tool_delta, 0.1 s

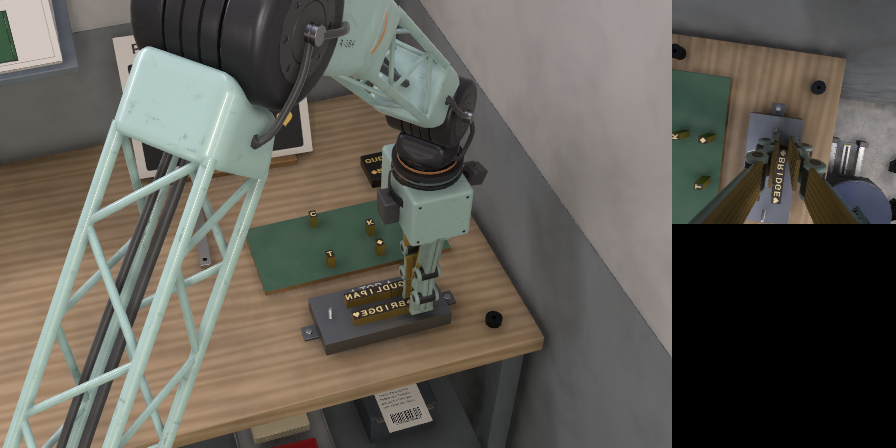R 102 1024 896, 0 100 0, 30 0 -95, 15. Base. Camera 1077, -1 70 71, 100 1 0

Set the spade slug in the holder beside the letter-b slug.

R500500501500500500515 B500500500
